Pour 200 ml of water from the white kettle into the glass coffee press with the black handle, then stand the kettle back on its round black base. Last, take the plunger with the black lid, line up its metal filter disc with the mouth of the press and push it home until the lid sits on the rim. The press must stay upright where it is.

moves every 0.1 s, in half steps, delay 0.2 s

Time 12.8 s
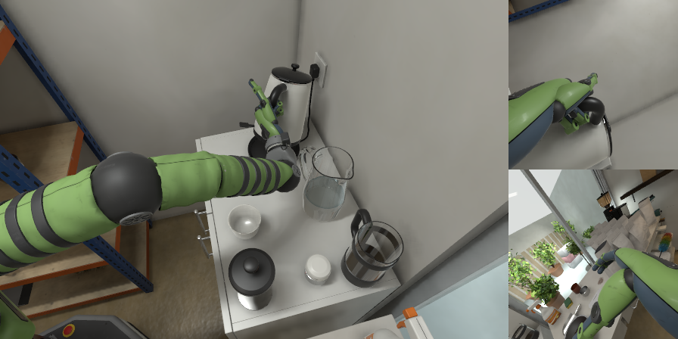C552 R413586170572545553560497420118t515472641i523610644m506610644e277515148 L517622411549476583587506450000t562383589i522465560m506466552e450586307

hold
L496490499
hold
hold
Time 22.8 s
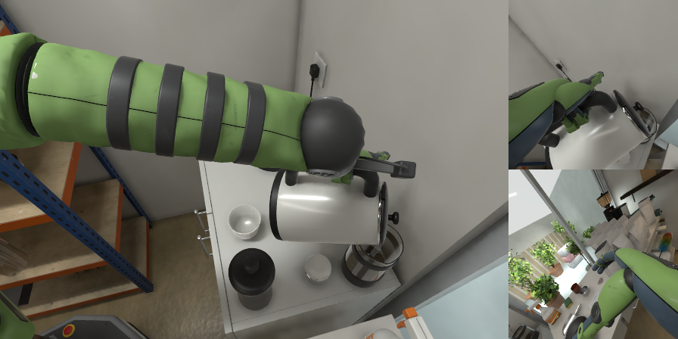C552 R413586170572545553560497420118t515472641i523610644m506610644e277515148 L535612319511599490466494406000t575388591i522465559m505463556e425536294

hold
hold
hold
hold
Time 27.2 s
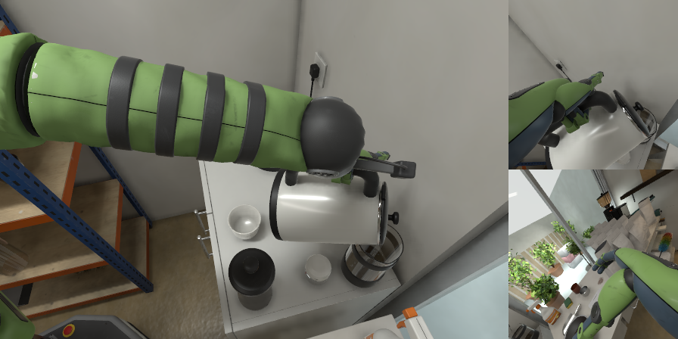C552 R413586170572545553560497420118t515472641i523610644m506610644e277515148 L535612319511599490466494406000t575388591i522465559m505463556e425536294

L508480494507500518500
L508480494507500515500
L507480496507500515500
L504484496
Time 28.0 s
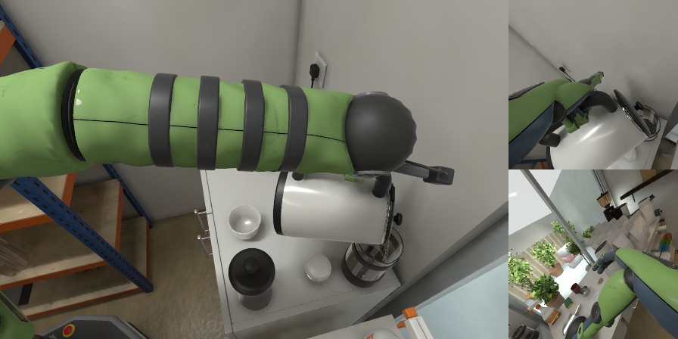C552 R413586170572545553560497420118t515472641i523610644m506610644e277515148 L538610318498600494467494406000t575388591i522465559m505463556e433544291

hold
hold
L494490500
hold
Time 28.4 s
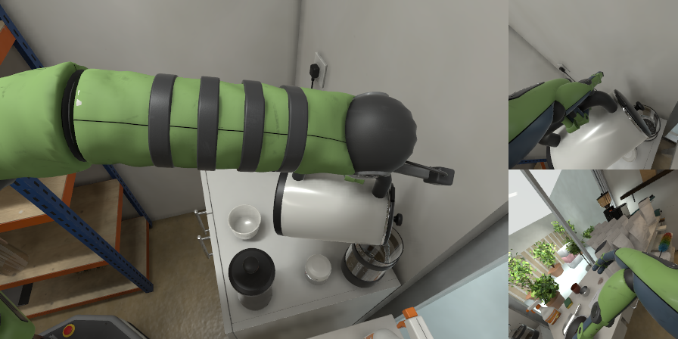C552 R413586170572545553560497420118t515472641i523610644m506610644e277515148 L538610318498600494467494406000t575388591i522465559m505463556e433544291

hold
hold
hold
hold
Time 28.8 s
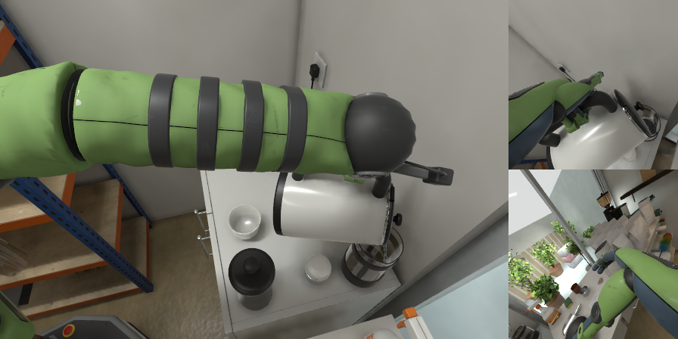C552 R413586170572545553560497420118t515472641i523610644m506610644e277515148 L538610318498600494467494406000t575388591i522465559m505463556e433544291

hold
hold
hold
L496490499
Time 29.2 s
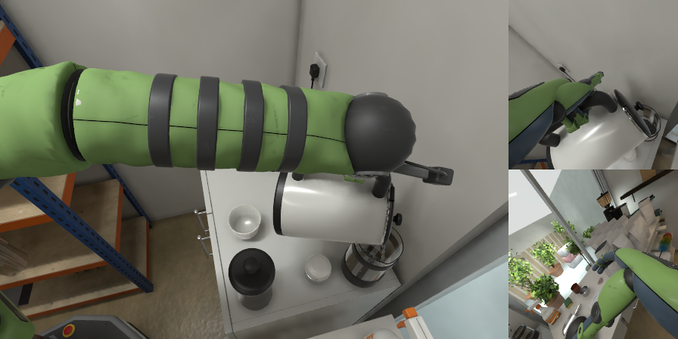C552 R413586170572545553560497420118t515472641i523610644m506610644e277515148 L538610319498600494467494406000t575388591i522465559m505463556e433544291

hold
hold
hold
hold
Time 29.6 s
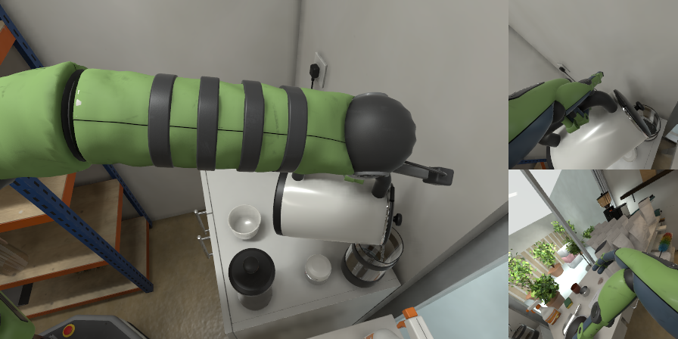C552 R413586170572545553560497420118t515472641i523610644m506610644e277515148 L538610318498600494467494406000t575388591i522465559m505463556e433544291

hold
hold
hold
hold
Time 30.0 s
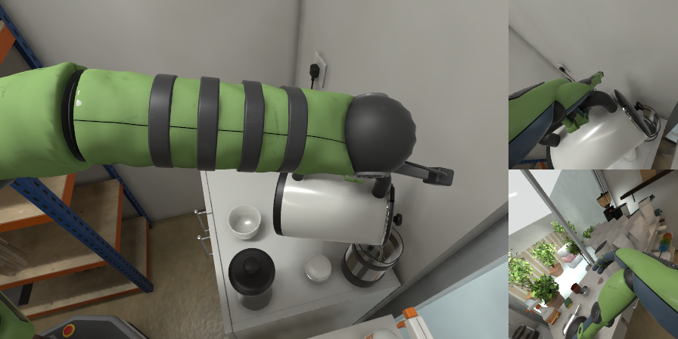C552 R413586170572545553560497420118t515472641i523610644m506610644e277515148 L538610318498600494467494406000t575388591i522465559m505463556e433544291

hold
hold
hold
hold
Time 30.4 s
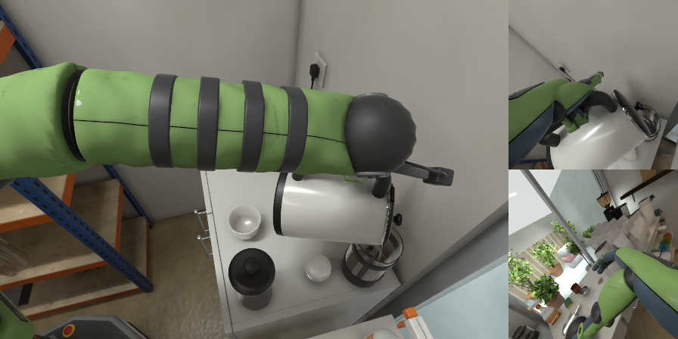C552 R413586170572545553560497420118t515472641i523610644m506610644e277515148 L538610318498600494467494406000t575388591i522465559m505463556e433544291

hold
hold
hold
hold
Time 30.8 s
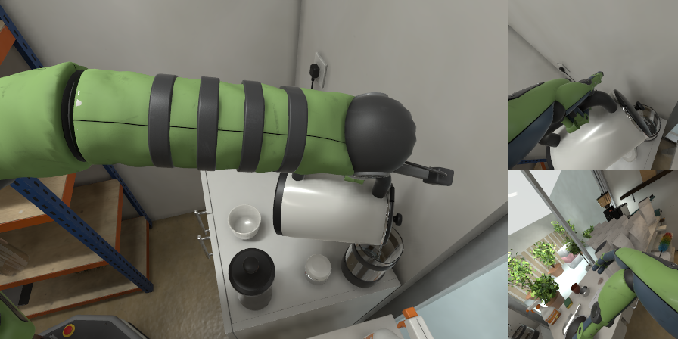C552 R413586170572545553560497420118t515472641i523610644m506610644e277515148 L538610318498600494467494406000t575388591i522465559m505463556e433544291

hold
hold
hold
hold
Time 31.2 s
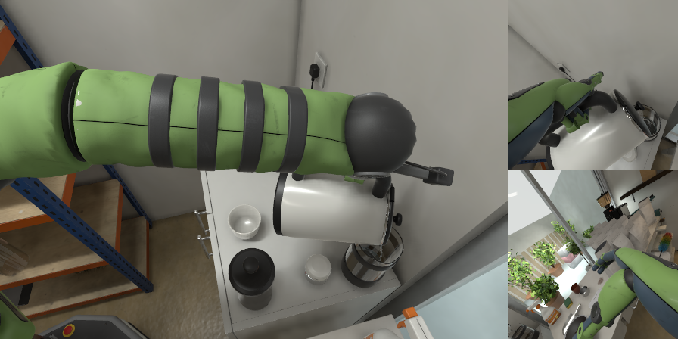C552 R413586170572545553560497420118t515472641i523610644m506610644e277515148 L538610318498600494467494406000t575388591i522465559m505463556e433544291

hold
hold
hold
hold
